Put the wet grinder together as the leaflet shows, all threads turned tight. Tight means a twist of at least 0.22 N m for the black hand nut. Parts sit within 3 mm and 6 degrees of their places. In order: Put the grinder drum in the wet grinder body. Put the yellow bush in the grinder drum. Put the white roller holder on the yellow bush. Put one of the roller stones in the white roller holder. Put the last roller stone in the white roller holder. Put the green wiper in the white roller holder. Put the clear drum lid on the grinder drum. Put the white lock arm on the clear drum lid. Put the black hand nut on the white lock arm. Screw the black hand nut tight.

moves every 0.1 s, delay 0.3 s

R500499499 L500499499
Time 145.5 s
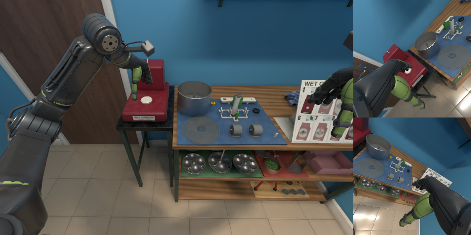C541 R587553314500600501528499596096t515488623i521606624m504606625r487607622l472604602e631536242 L471569367499600500473500404096t515512623i521394624m504394625r487393622l472396602e413568315 E517541

hold
Li501500500r500511501l500502501
Li502500500m501500500r500542494l502524507
Lm502500500r502564467l506554496
Li502500500r503553448l507562468
Lr502525453l504539454
Ll502513462
Lr500500492l500499484
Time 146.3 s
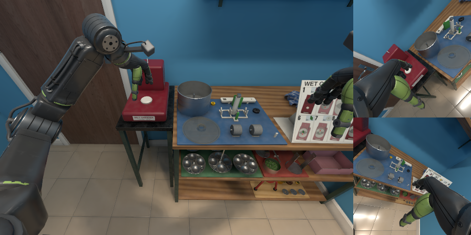C541 R587553314500600501528499596096t515488623i521606624m504606625r487607622l472604602e631536242 L471569367499600500473500404096t515512623i523395624m505394625r488448605l476435606e413568315 E517541

Lr500500497l501500495
hold
Ri501500500r500489501l500498501 Ll501500498
Ri502500500m501500500r500458494l502476507
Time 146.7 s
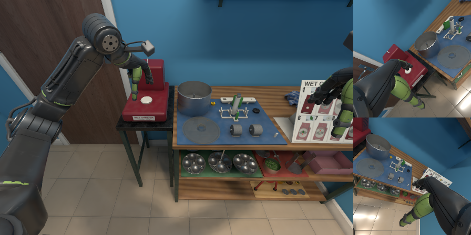C541 R587553314500600501528499596096t515488623i521606624m504606625r487607622l472604602e631536242 L471569367499600500473500404096t515512623i524395624m506394625r490460567l478461562e413568315 E517541

Rm502500500r502436467l506446496 Ll500500499
Rm502500500r503447447l507438468
Ri501500500r502475452l504461454
Rl501488464
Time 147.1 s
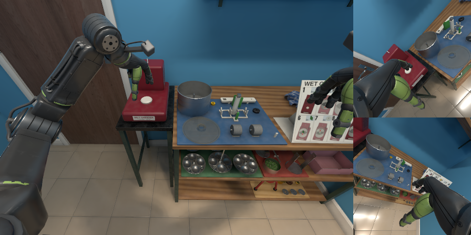C541 R587553314500600501528499596096t515488623i523605624m505606625r488565615l474579609e631536242 L471569367499600500473500404096t515512623i524395624m506394625r490460566l479461560e413568315 E517541

Rl501500485
Rl501500497
R500496499r500500499l501500498 L500496499
R500489499e500491501 L500489499e500491500
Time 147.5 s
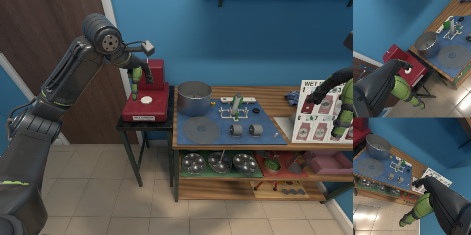C541 R587553314500600501528499596096t515488623i524605624m506606625r490540567l478539564e631536242 L471569367499600500473500404096t515512623i524395624m506394625r490460566l478461560e413568315 E517541

R499481499l500500498e500481500 L499481499e500481500
R499476499l500500498e500477500 L499476499e500478500
R500477498e500479501 L500477499e501479501
R500480498e501481500 L500480499e500480500
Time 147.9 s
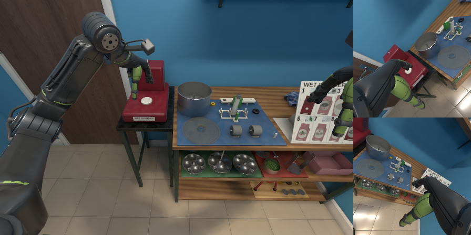C541 R587552314500600501528499596096t515488623i524605624m506606625r490540566l479539562e631536243 L471568367499600500473500404096t515512623i524395624m506394625r490460566l478461560e413568315 E517541

R500488499e501487499 L500488499e499487499
hold
hold
hold
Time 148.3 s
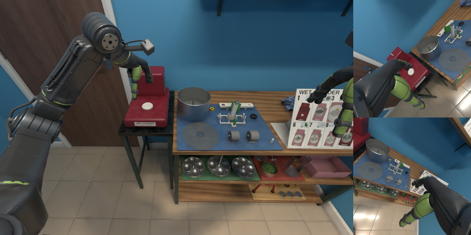C541 R587553314500600501528499596096t515488623i524605624m506606625r490540566l478539560e631537242 L471569367499600500473500404096t515512623i524395624m506394625r490460566l478461560e413568315 E517541

hold
hold
B502501502
B509502507
B519504514
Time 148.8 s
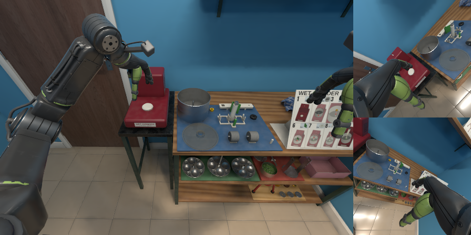C541 R587553314500600501528499596096t515488623i524605624m506606625r490540566l478539560e631536242 L471569367499600500473500404096t515512623i524395624m506394625r490460566l478461560e413568315 E517541

B530507522
B538510528
B544511533
R498500502 B549512537
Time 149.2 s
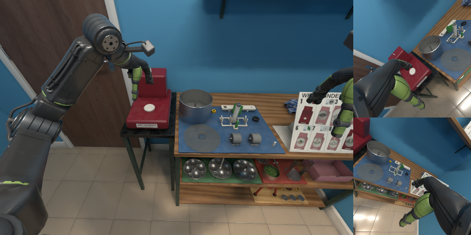C541 R587553314500600501528499596096t515488623i524605624m506606625r490540566l478539560e631537248 L471568368499600500473500404096t515512623i524395624m506394625r490460566l478461560e412568318 E517541

B552514539
B553514539
B551514539
B548513537
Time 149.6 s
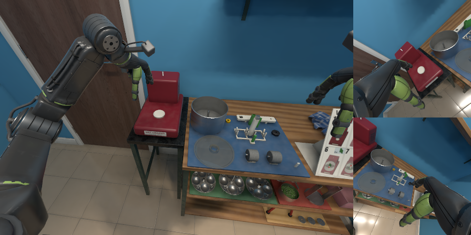C541 R587553314500600501528499596096t515488623i524605624m506606625r490540566l478539560e630537248 L471569367499600500473500404096t515512623i524395624m506394625r490460566l478461560e411568317 E517541

B543511533
B537509527
B529507521
B519504514
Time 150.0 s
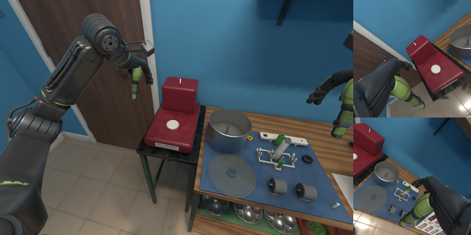C542 R587553313500600500528500596096t515488623i524605624m506606625r490540566l478539560e631536245 L471569367499600500473499404096t515512623i524395624m506394625r490460566l478461560e411568315 E517541

B509502507
hold
hold
hold
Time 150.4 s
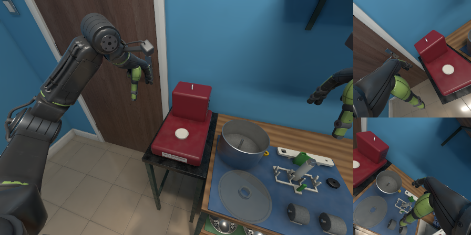C542 R587553313500600500528500596096t515488623i524605624m506606625r490540566l478539560e631536240 L470569366499600500473499404096t515512623i524395624m506394625r490460566l478461560e412568313 E517541

hold
hold
hold
hold
